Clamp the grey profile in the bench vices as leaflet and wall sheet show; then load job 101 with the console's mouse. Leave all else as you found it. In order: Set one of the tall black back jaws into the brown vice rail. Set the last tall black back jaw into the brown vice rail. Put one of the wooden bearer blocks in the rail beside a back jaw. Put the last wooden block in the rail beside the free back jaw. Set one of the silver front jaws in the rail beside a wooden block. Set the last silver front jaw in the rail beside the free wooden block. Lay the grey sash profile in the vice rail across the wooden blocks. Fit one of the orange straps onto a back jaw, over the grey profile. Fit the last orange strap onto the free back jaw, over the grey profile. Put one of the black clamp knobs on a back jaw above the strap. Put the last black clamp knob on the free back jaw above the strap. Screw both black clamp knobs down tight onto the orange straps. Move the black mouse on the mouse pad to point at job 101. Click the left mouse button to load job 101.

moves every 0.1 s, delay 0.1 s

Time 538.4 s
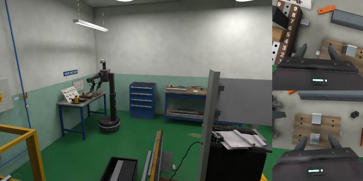C514 R255726999453588503508500600075e313623999 L226728999453588503508500600075e248644999

hold
hold
hold
hold
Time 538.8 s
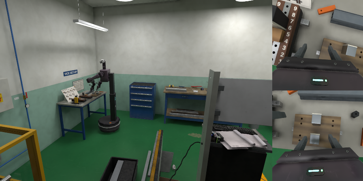C514 R255726999453588503508500600075e313623999 L226728999453588503508500600075e248644999

R501500498 L500499497
hold
L501499499
hold
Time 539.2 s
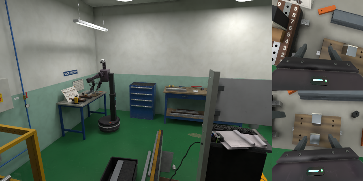C514 R255726999453588503508500600075e313623999 L226728999453588503508500600075e248644999

hold
B501497496
B503487485
B505474471
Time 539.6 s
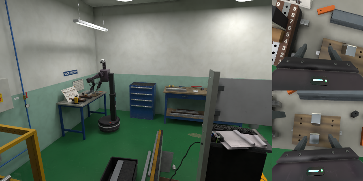C514 R256726999453588504509500600075e313623999 L226728999453588504509500600075e247644999

B507464461
B508460457
B507462459
B505471468
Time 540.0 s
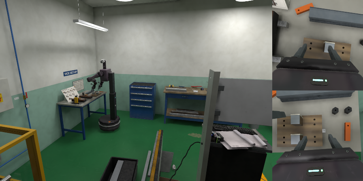C514 R263726999454588509521500598075e327623999 L229729999454588509521500598075e242644999

B503484482
L500498490
hold
hold
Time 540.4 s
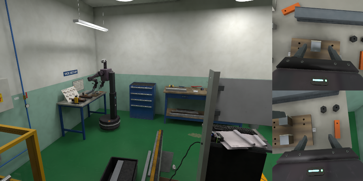C514 R268726999454588512525501597075e335623999 L232728999454588512526500597075e239644999

hold
hold
hold
hold
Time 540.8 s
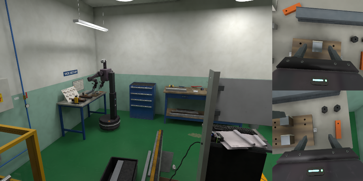C514 R267726999454588512525500597075e335623999 L232729999455588512525500597075e240644999

hold
hold
hold
R501504500 L501504500
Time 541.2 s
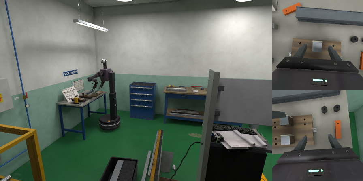C514 R267726999454588512525500597075e335623999 L232728999455588512525500597075e240644999

R501509501 L501509500
R501511499 L501510499
R500510498 L500510498
R500509498 L500510497
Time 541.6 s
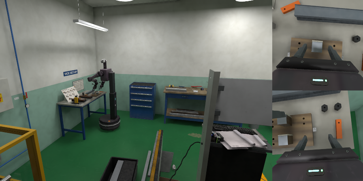C514 R267730999454588512525500597075e333624999 L232732999455588512525500597075e240645999

R501509498501499500500 L500509498501499500500
R501506498 L500506498
R501503499500500500500 L501502499
R501502499 L501501499
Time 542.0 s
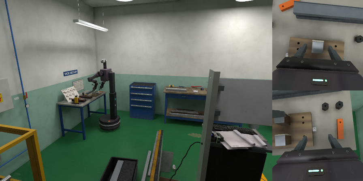C514 R267734999454588512525500597075e331627999 L231736999454588512525500597075e241646999

L501501499
R501500499
L501500499
hold
hold
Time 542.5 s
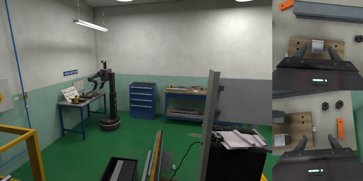C514 R267734999455588512525500597075e330627999 L231737999455588512525500597075e241646999

hold
hold
hold
R500499499
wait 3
L501509499
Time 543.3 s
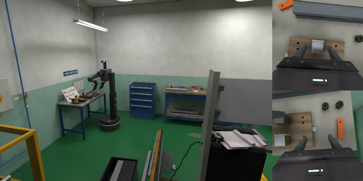C514 R267734999455588512525500597075e330627999 L231737999455588512525500597075e241646999

L501518499
L501520499
L500517499
L500515498
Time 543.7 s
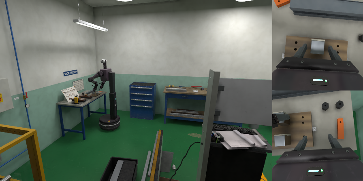C514 R267734999455588512525500597075e330627999 L231743999455588512525500597075e243648999

L501514499
L501508499
hold
hold
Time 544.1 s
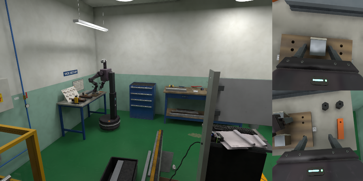C514 R267734999455588512525500597075e330627999 L231749999455588512525500597075e244650999

L500499498500500500460
L500499498500500500460
L501499499500500500460
hold
L501500499500500500460
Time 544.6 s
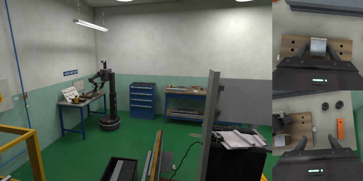C514 R267734999455588512525500597075e330627999 L231749999455588512525500597064e244650999

L501500499500500500460
L501499499500500500490
L501499499500500500490
L501499499500500500490
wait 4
L501485499
